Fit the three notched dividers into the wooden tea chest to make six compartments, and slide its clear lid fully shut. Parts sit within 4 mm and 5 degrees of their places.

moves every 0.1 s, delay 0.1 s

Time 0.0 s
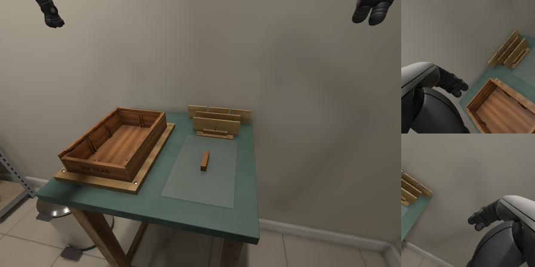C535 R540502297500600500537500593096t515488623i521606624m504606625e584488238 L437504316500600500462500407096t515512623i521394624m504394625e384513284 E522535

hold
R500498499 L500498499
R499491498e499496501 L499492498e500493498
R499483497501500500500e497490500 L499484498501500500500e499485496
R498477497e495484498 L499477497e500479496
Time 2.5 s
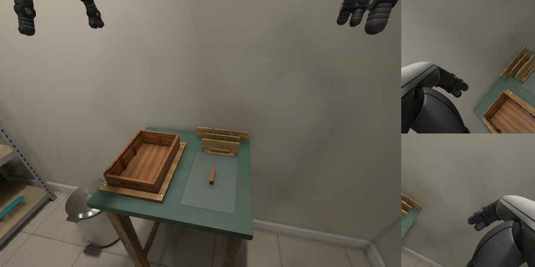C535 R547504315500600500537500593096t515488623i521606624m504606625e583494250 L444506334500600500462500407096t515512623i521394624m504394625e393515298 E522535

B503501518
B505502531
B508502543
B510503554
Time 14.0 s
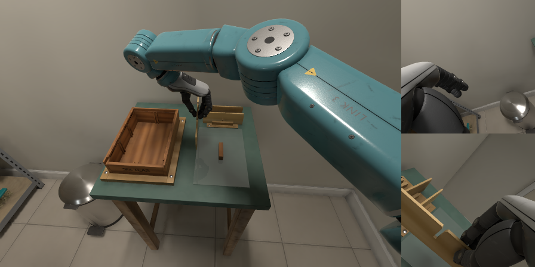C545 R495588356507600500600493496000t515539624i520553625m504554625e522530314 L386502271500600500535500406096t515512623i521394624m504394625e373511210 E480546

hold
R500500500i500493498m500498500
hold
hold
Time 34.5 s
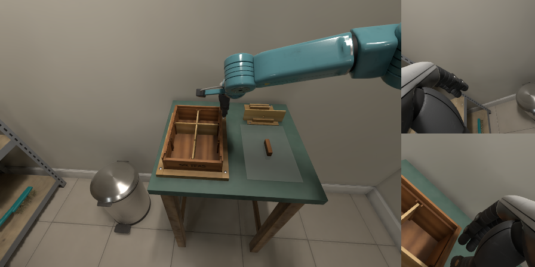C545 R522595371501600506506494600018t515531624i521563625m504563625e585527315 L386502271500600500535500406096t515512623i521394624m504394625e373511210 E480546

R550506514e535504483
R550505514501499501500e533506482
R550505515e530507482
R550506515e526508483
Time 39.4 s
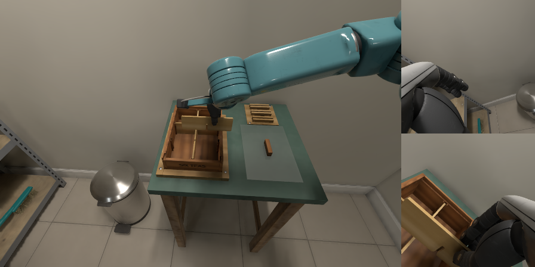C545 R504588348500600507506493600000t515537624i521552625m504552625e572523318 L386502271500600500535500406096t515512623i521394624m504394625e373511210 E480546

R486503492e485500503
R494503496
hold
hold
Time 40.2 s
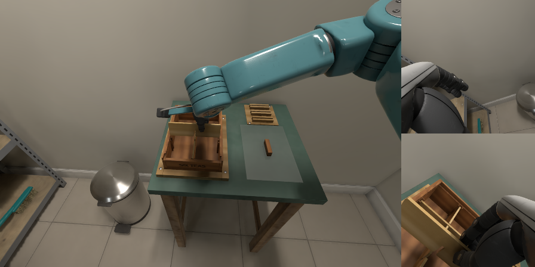C545 R499590345500600507506493600000t515537624i521552625m504552625e567524319 L386502271500600500535500406096t515512623i521394624m504394625e373511210 E480546

R499511500
R500513500
R500512500
R500507500
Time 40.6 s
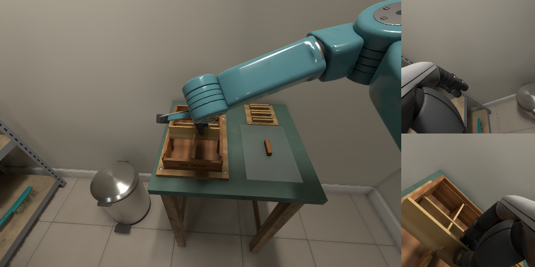C545 R498595345501600507507493600000t515537624i521552625m504552625e566526320 L386502271500600500535500406096t515512623i521394624m504394625e373511210 E480546

hold
hold
R501505500500500501500
R501510500
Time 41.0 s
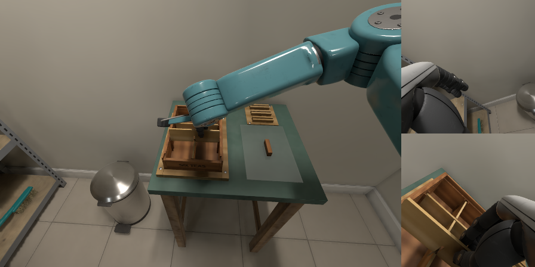C545 R498596345501600507507493600000t515537624i521552625m504552625e566527320 L386502271500600500535500406096t515512623i521394624m504394625e373511210 E480546

R501517500
R500521501
R500521500
R500518500t500508497i500495498m500498499
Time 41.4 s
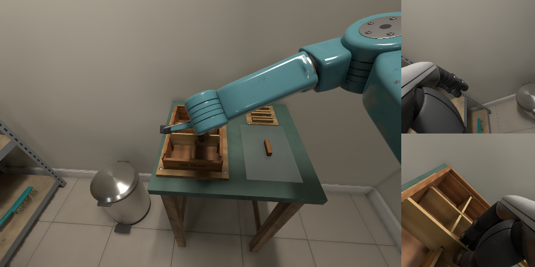C545 R499604345500600507507493600000t515537624i521552625m504552625e565531321 L386502271500600500535500406096t515512623i521394624m504394625e373511210 E480546

R500513500t500503499i500498499m500499499
R500508500t500499500i500501500m500501500
Rt500499500i500501500m500501500
Rt500498500i500502500m500502500
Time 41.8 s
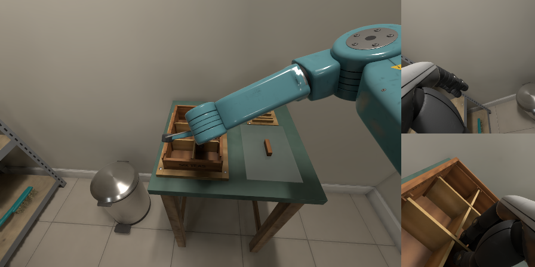C545 R499608345500600507507493600002t515536624i521553625m504553625e564534321 L386502271500600500535500406096t515512623i521394624m504394625e373511210 E480546

Rt500498500i500502500m500503500
Rt500494500i500508500m500508500
Rt500494500i500509500m500508500
R500500500t500496500
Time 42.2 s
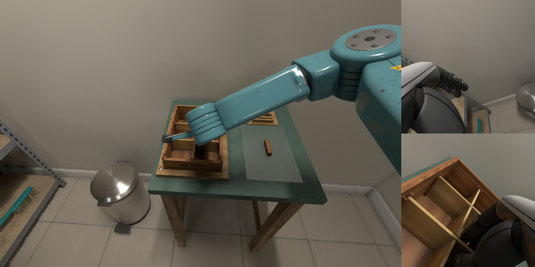C545 R499608345500600507507493600014t515531624i521559625m504560625e564534321 L386502271500600500535500406096t515512623i521394624m504394625e373511210 E480546

Rt500499500
R500498500m500501500
R500494500
R500487500
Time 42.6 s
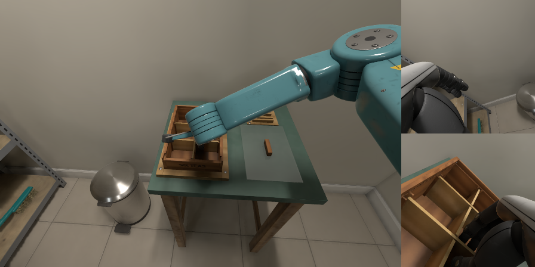C545 R499607345500600507507493600018t515530624i521563625m504563625e565533321 L386502271500600500535500406096t515512623i521394624m504394625e373511210 E480546

R500478500
R504473500499500500500
R511473500
R522478501498500501500
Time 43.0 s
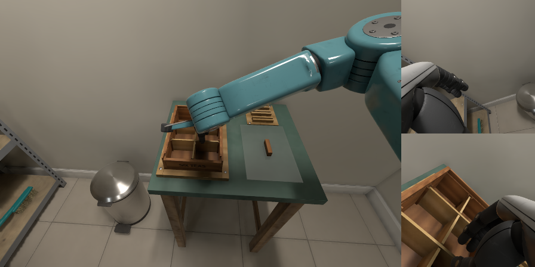C545 R501597345500600506507494600018t515530624i521563625m504563625e569528320 L386502271500600500535500406096t515512623i521394624m504394625e373511210 E480546

R533487502498500500500
R543495503497499500500e544495485
R549501502496499500500
R552504502497500500500
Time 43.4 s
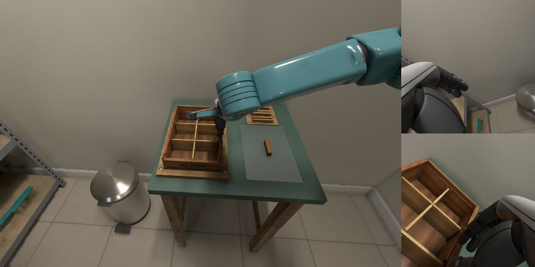C545 R517594346499600502506498600018t515530624i521563625m504563625e587526314 L386503271500600500535500406096t515512623i521394624m504394625e373511210 E480546

R552509502498500500500
R551512502
R550514502499500500500
R547515501
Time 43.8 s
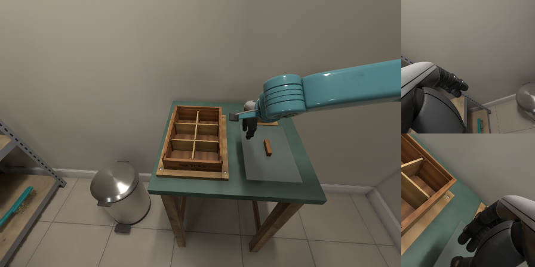C545 R539599347499600500506500600018t515530624i521563625m504563625e606532302 L386503271500600500535500406096t515512623i521394624m504394625e373512210 E480546

R542515501
R533512501
R522508501
R512504501
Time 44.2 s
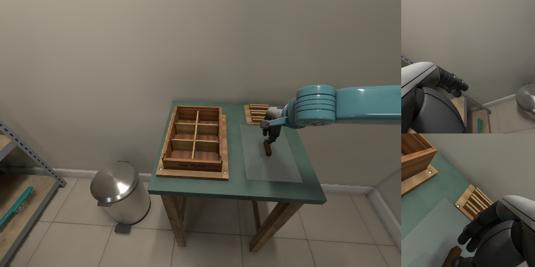C545 R553604347499600500505500600018t515530624i521563625m504563625e616537292 L386503271500600500535500406096t515512623i521394624m504394625e373512210 E480546

hold
hold
hold
Rt500499501i500502501
Rt500490503i499513503m500494496
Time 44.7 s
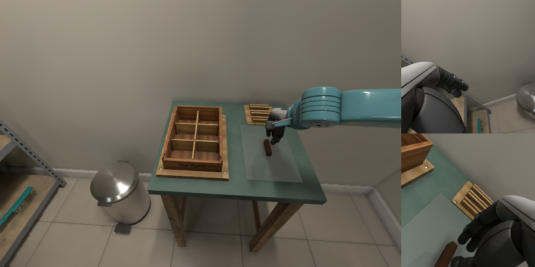C545 R554604347499600500506500600018t515530624i521563625m504563625e617538291 L386503271500600500535500406096t515512623i521394624m504394625e373511210 E480546

Rt500475502i497528502m501482477
Rt501465499i496535498m502482462
Rt501467497i495529496m502490460
Ri496517496m501499474
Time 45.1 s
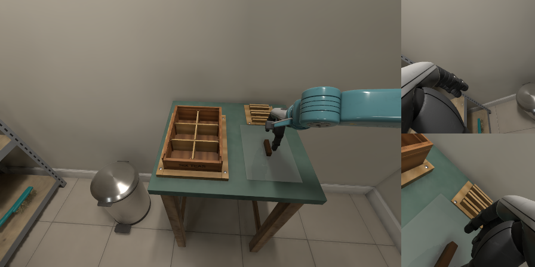C545 R554604347499600500506500600059t515498625i517599626m506544588e617538291 L386503271500600500535500406096t515512623i521394624m504394625e373511210 E480546

Rt500490498i498507498m500500487
Rm500499494
hold
R500502500t500511502i500495502
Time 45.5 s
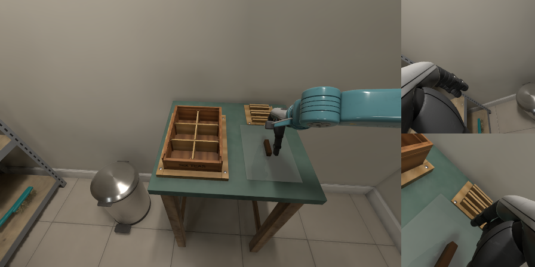C545 R554604347499600500506500600072t515488623i515606624m506544575e617538291 L386503271500600500535500406096t515512623i521394624m504394625e373511210 E480546

R500505500t500512502i500489502
R500508500500500499500t500512501i500489501
R500512500t500511500i500488500
R500514500t500509499i500490499
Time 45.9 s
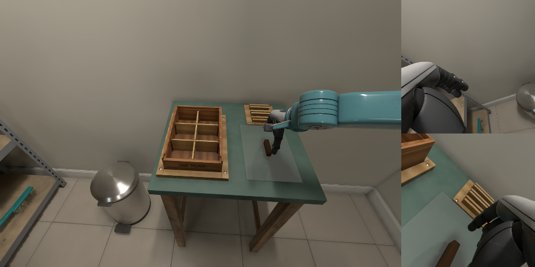C545 R554608347500600500506500600051t516502625i515593625m506544574e616538292 L386503271500600500535500406096t515512623i521394624m504394625e373511210 E480546

R501514500t500510500i500488500
R501512499t500501500i500497500
R500509500t500509500i500491500m500500498
R499507500t500503500i500496500m501500500
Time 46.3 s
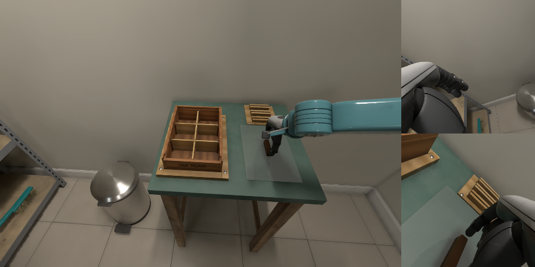C545 R554613347500600500506500600039t516509625i515583625m506544574e615539293 L386503271500600500535500406096t515512623i521394624m504394625e373511210 E480546

R500505500m500500501
R500506500t500504500i500495500m500500501
R500506500t501512499i501487499m500500497
R500505500t501520497i502480497
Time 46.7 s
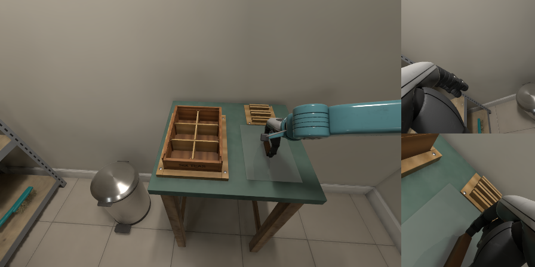C545 R554614347500600500506500600037t515511625i515581625m506544574e615539294 L386503271500600500535500406096t515512623i521394624m504394625e373511210 E480546

R501505500i502480497
Rt502521497i502479497m500500497
Rm500500497
Rm500500497
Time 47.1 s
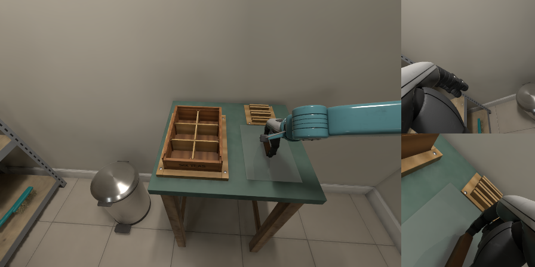C545 R554615348500600500506500600036t515511624i515580625m507544569e615540294 L386503272500600500535500406096t515512623i521394624m504394625e373512210 E480546

Rm500500497
hold
Rm500500497
hold
Rm500500497
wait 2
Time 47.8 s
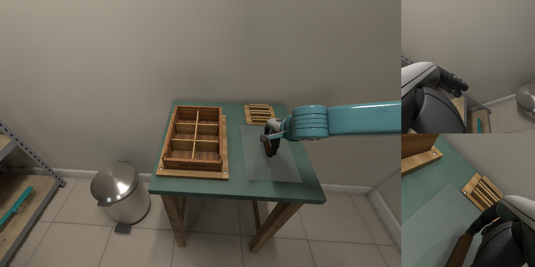C545 R554615348500600500505500600036t515511624i515580625m507544564e615540294 L386503271500600500535500406096t515512623i521394624m504394625e373512210 E480546

R501500499m500501499
R501495499
R500486500
R500476500
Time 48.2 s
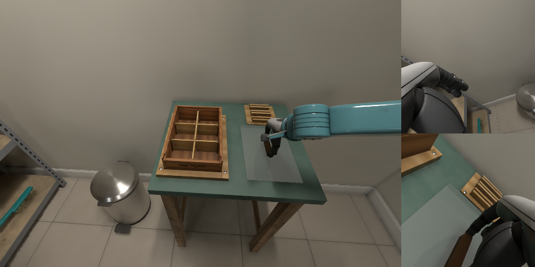C545 R554612347500600500506500600036t516511624i515580625m507545563e615539293 L386503271500600500535500406096t515512623i521394624m504394625e373511210 E480546

R499468500
R499465500
R496466499
R491470497
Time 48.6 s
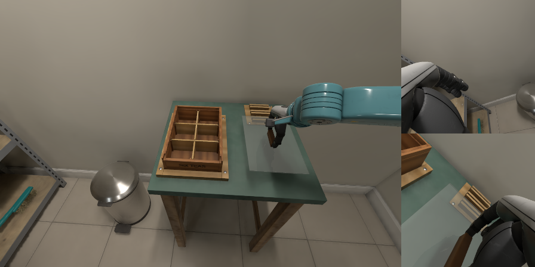C545 R553599347500600500506500600036t516511624i515580625m507545563e617537290 L386503271500600500535500406096t515512623i521394624m504394625e373511210 E480546

R482478495500501499500
R472487492
R464494489500501500500
R460498487500501500500e470487530
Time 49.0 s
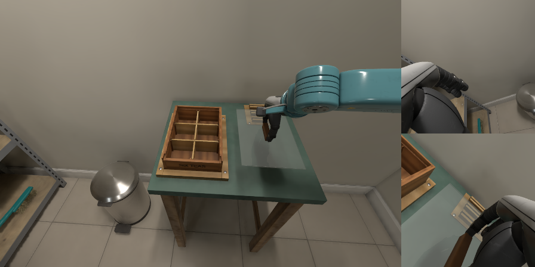C545 R543593344501600500507500600036t516511624i515580625m507545563e611533298 L386503271500600500535500406096t515512623i521394624m504394625e373511210 E480546

R458500484500501500500e465486531
R458500482500502500500e462489530
R460500479e458492527
R461500477500501500500e458491524
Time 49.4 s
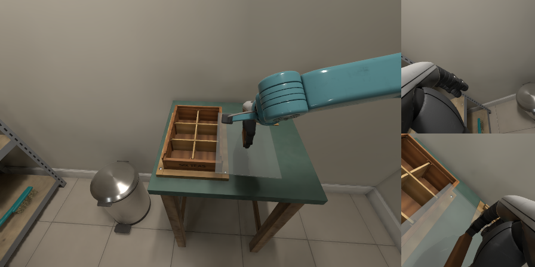C545 R526592336501600500509500600036t516511624i515580625m507545563e595528310 L386502271500600500535500406096t515512623i521394624m504394625e373511210 E480546

R462500475500501500500
R463500473
R466501471499501500500
R467501470499502500500
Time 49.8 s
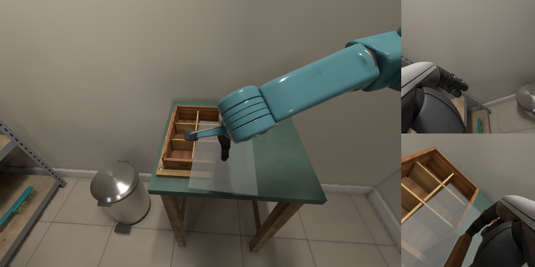C545 R510593325501600500511500599036t516511624i515580625m507545563e576527318 L386503271500600500535500406096t515512623i521394624m504394625e373511210 E480546

R469500468
R471500465500501500500e449492505
R473500464e446480498
R475500464500501500500e446477493
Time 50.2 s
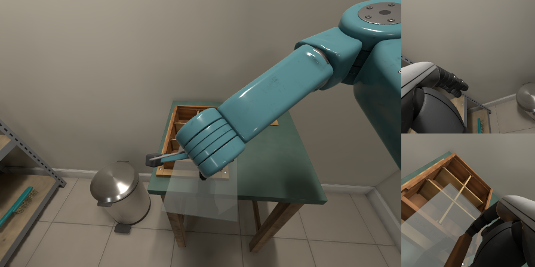C545 R498593310501600500512500599036t516511624i515580625m507545563e554523320 L386502271500600500535499406096t515512623i521394624m504394625e373511210 E480546

R478500465e451481490
R482502468499501500500e456485487
R487503474e465491488
R491504480e476497492
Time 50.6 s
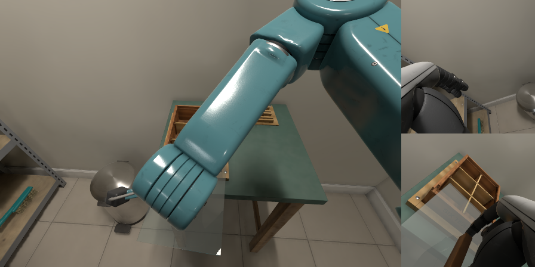C545 R491593297501600500514500599036t516511624i515580625m507545563e536516315 L386502271500600500535500406096t515512623i521394624m504394625e373511210 E480546

R494504488e486502496
R496502493
Rt500521497
hold
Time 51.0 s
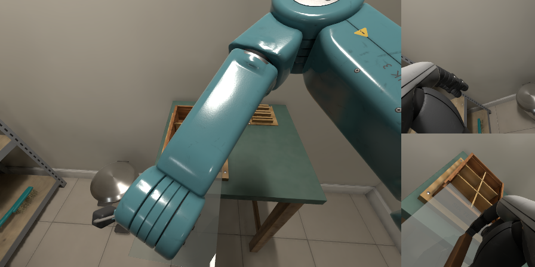C545 R489595294501600500514500599036t516511624i515580625m507545563e531517314 L386503271500600500535500406096t515512623i521394624m504394625e373511210 E480546

hold
hold
R500500500
R500503501501501500500
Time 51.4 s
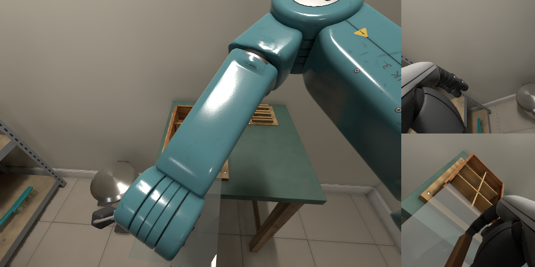C545 R489595294501600500514500599036t515511624i515580625m507545563e531517314 L386503271500600500535500406096t515512623i521394624m504394625e373511210 E480546

R500505502
R499505503
R498504503
R497502502
